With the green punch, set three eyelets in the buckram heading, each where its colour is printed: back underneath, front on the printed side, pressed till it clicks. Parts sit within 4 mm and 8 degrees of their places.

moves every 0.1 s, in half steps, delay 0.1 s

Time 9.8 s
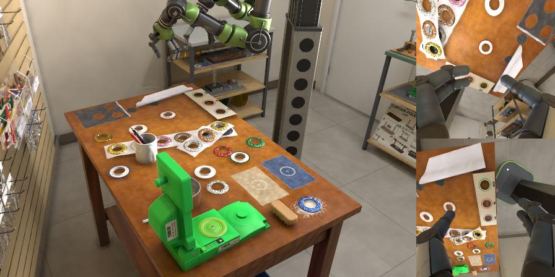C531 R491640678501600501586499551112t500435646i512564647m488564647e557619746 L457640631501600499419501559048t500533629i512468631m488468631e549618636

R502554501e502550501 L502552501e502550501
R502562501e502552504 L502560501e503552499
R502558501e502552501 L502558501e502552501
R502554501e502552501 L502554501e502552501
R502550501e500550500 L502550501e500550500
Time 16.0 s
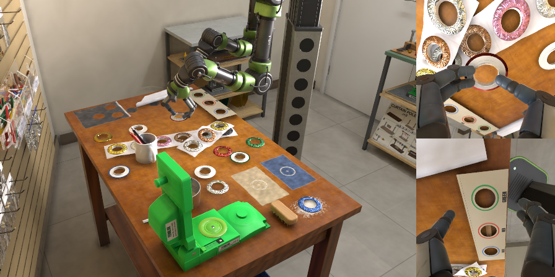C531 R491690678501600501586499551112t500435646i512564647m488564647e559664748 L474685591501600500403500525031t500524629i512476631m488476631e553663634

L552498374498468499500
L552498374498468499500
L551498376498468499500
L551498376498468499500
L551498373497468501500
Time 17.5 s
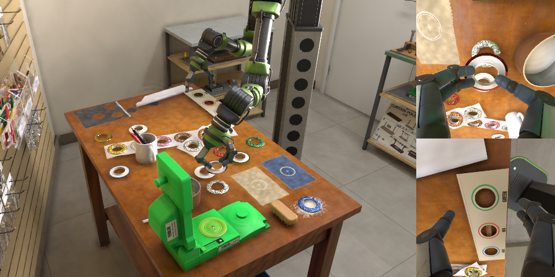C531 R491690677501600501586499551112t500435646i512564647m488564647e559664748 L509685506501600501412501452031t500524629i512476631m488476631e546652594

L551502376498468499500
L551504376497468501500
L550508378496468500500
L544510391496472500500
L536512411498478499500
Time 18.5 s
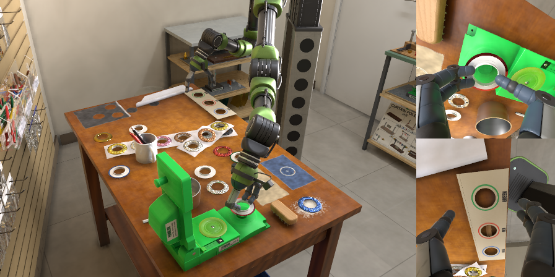C531 R491690677501600501586499551112t500435646i512564647m488564647e559664748 L526688465501600501435501424031t500524629i512476631m488476631e548626563

hold
hold
hold
L501496503
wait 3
L503510507496500500500
L503522509494500498500
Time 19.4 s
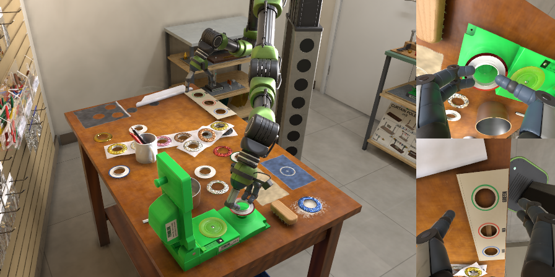C531 R491690677501600501586499551112t500435646i512564647m488564647e559664748 L525688465501600500435501424031t500524629i512476631m488476631e548626563

L503530509494500498500
L503526507
L502522504
L502516504t500495497i500503499m500503499
L502508501t500498499i500501500m500501500
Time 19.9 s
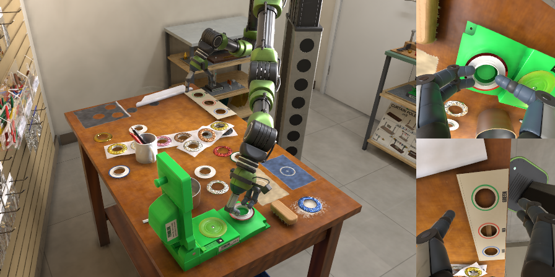C531 R491690677501600501586499551112t500435646i512564647m488564647e559664748 L526695466502600497435499424031t500524629i512476631m488476631e548629566

Lt500501500i500499500m500499500
Lt500503501i500498500m500498500
Lt500504501i500496500m500496500
Lt500506501i500495500m500495500
Lt500505500
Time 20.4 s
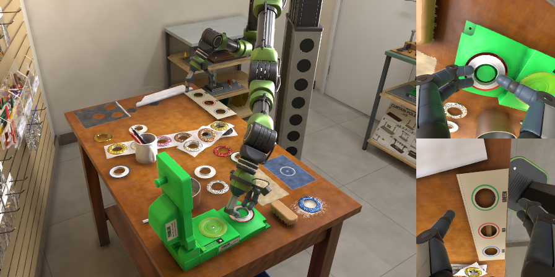C531 R491690677501600501586499551112t500435646i512564647m488564647e559664748 L526695466502600497435499424036t500526629i512473631m488473631e548629566

hold
hold
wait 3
L502480504
L500462504t500502500i500498499m500498499
L485444512500504500500
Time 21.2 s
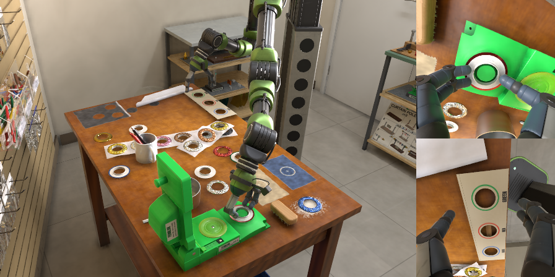C531 R491690677501600501586499551112t500435646i512564647m488564647e559664748 L526695466502600497435499424044t500531629i512470631m488470631e548629566

L466436523500506500500
L442436539500512500500i500499500m500499500
L421442552500514500500
L404450560503518499500
L399460564503518499500
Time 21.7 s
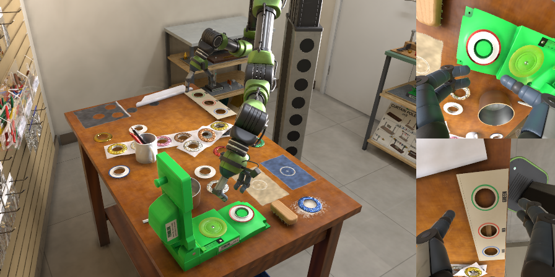C531 R491690677501600501586499551112t500435646i512564647m488564647e559664748 L516682471501600497430499428047t500533629i512468630m488468630e545634570

L397468564503518499500
L397474567502518501500
L396478566502518501500
L395482568502518501500
L395488568502518501500
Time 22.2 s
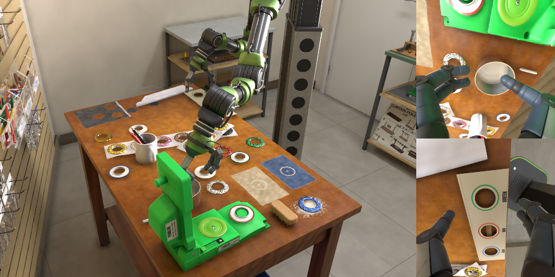C531 R491690677501600501586499551112t500435646i512564647m488564647e559664748 L493675485501600498421500439047t500533629i512468630m488468630e535637577

L395492568502518501500
L395496568502518501500
L395500568503518499500
L396506566502518501500
L396510566502518501500
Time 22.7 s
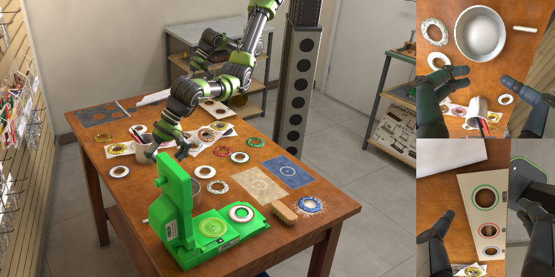C531 R491690677501600501586499551112t500435646i512564647m488564647e559664748 L468674500501600499413500451047t500533629i512468630m488468630e525638582

L397516567502518501500
L397520567502518501500
L398530565502518501500
L401538562502518501500
L406548561500518500500
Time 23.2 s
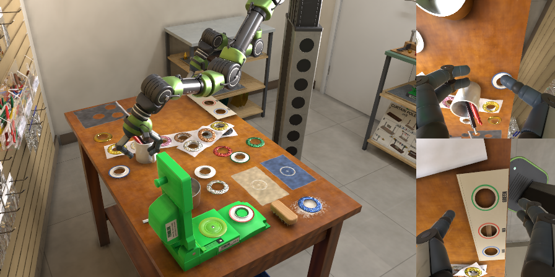C531 R491690677501600501586499551112t500435646i512564647m488564647e559664748 L444679514501600500407501463047t500533629i512468630m488468630e515635586

L415554555499518502500
L433552545499516502500
L452542533501512503500
L475524520
hold
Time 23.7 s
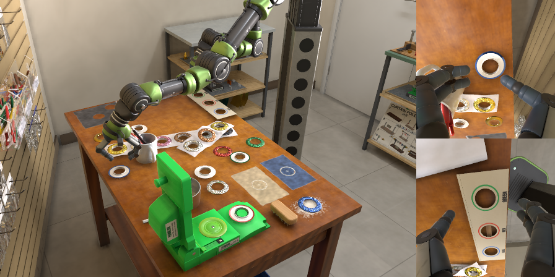C531 R491690677501600501586499551112t500435646i512564647m488564647e559664748 L426690525502600500403502476047t500533629i512468630m488468630e505629588

hold
hold
L498518503
L496536502
L495546504
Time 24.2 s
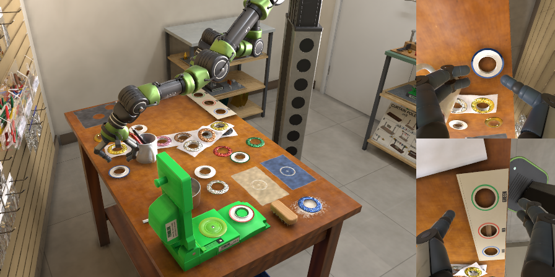C531 R491690677501600501586499551112t500435646i512564647m488564647e559664748 L424693526501600500403501477047t500533629i512468630m488468630e504628588

L497542501
L499536502
L502526501
L503514502
L503504502
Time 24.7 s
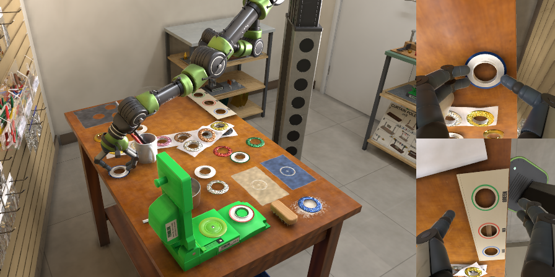C531 R491690677501600501586499551112t500435646i512564647m488564647e559664748 L423702526501600501403501477047t500533629i512468630m488468630e502624586

hold
hold
hold
L502498504
L502500504
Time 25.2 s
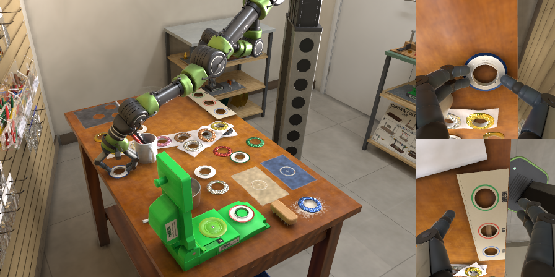C531 R491690677501600501586499551112t500435646i512564647m488564647e559664748 L423703526501600500403501477047t500533629i512468630m488468630e502624586

hold
L503500502
hold
Lt500501501
hold
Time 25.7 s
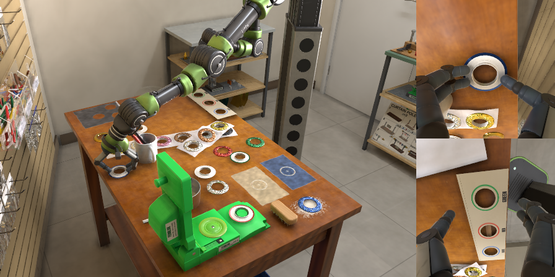C531 R491690677501600501586499551112t500435646i512564647m488564647e559664748 L423703526501600500403501477047t500532629i512468630m488468630e501623586

Lt500497501i500504500m500504500
Lt500489500i500512500m500512500
Lt500498500i500502500m500502500
R502498501 Lt500496498i500503499m500502499
Lt500497498i500502498m500501498
Lt500494499i500506499m500505499
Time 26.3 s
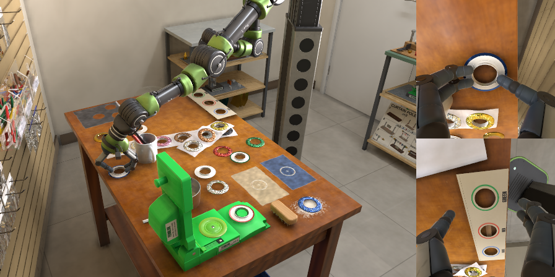C531 R491690677501600501586499551112t500435646i512564647m488564647e559664748 L423703526501600500403501477036t500527628i512473630m488473630e502624586

Lt500495499i500505499
hold
Li500505499m500504499
Lt500497500
hold
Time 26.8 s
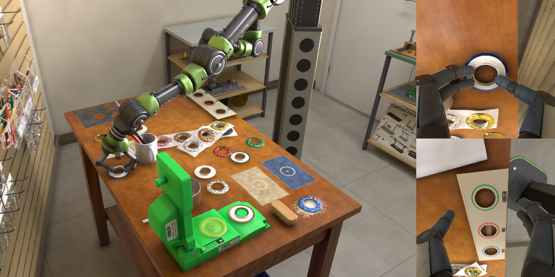C531 R491690677501600501586499551112t500435646i512564647m488564647e559664748 L423703526501600500403501477031t500523627i512474630m488475630e501623586

hold
R502516501500498500500
R502532501
R502544501
R502542501499500502500
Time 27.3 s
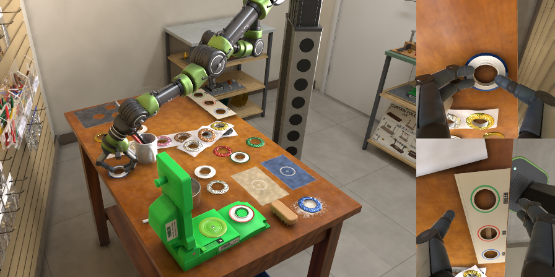C531 R491694677501600501586498552112t500435646i512564647m488564647e559664748 L423703526500600500403501477031t500523628i512475631m488475630e501623586

R502538501
R502532501
R502520501
hold
hold
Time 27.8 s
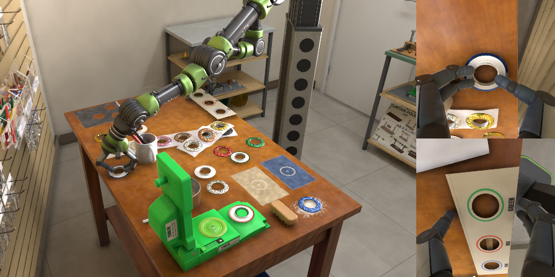C531 R491701677501600501586499551112t500435646i512564647m488564647e561664750 L423703526500600500403501477031t500523628i512475631m488475630e501623586

hold
R500498500
R498496499t500504500i500496500m500496500
R492496497t500507501i500494501m500494501
R491498496t500518502i500486502m500486502
R491498496t500528501i500478502m500478502
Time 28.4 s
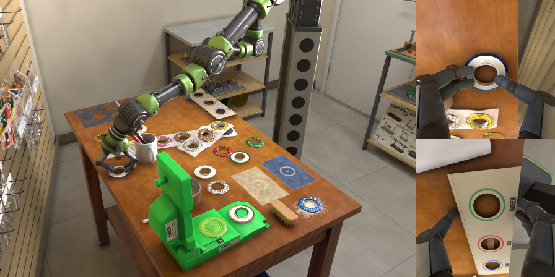C531 R491701677501600500586499551103t500440646i512560647m488560647e561664750 L423703526500600500403501477031t500523628i512475631m488475630e501623586

R495500497t500496499i500502499m500502499
Rt500493499i500505499
R502504501t500488498i500509498m500509498
Rt500492498i500504499m500504499
Rt500498500
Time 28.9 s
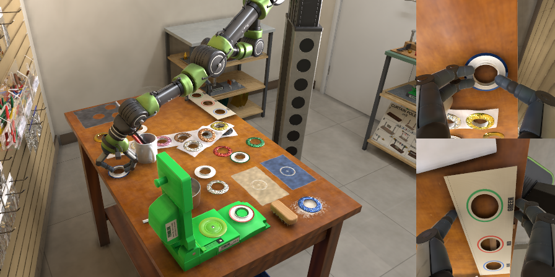C531 R490701676501600500586499551104t500438646i512560647m488560646e560664749 L423703526500600500403501477031t500523628i512475631m488475630e501623586

Rt500501500
Rt500510500i500491500m500491500
Rt500512500i500487500m500487500
Rt500512500i500487500m500487500
Rt500502501i500499501m500498501
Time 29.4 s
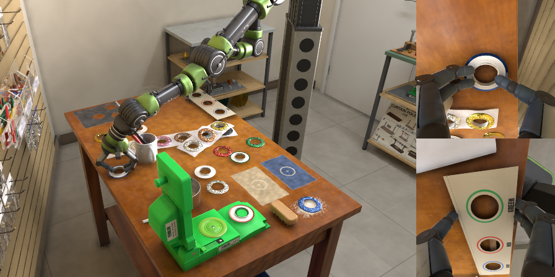C531 R490701676501600501586499551092t500444645i512554646m488554646e560664749 L423703526500600500403501477031t500523628i512475631m488475630e501623586

Rt500510501i500494501m500495501
Rt500521500i500487501m500487501
Rt500530497i500479499m500479499
hold
Rt500531495i500477498m500477498
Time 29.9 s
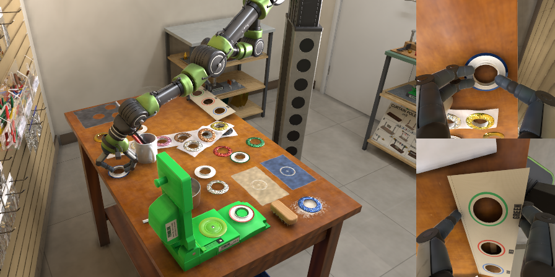C531 R489701676500600500586499551082t500449646i512548646m488548646e560664749 L423703526500600500403501477031t500523628i512475631m488475630e501623586

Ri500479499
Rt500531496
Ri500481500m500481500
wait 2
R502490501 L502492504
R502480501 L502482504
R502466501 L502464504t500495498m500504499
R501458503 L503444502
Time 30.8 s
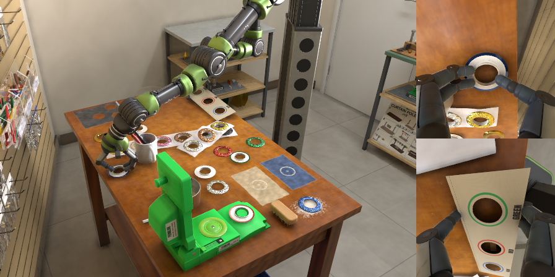C531 R489699676501600501586499551080t500449645i512546645m488546645e560664749 L423702526501600501403501477031t500524629i512475631m488476630e502624586

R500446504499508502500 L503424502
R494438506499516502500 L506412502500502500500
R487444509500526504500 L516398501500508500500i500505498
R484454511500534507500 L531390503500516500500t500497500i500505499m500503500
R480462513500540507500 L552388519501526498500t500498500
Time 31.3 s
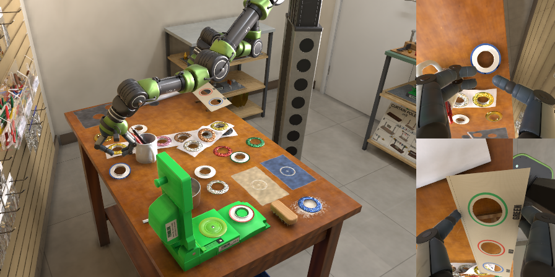C531 R488687677499600500591501542080t500449645i512546645m488546645e557664746 L425684526500600500402500479023t500519627i512479629m488479629e505629588

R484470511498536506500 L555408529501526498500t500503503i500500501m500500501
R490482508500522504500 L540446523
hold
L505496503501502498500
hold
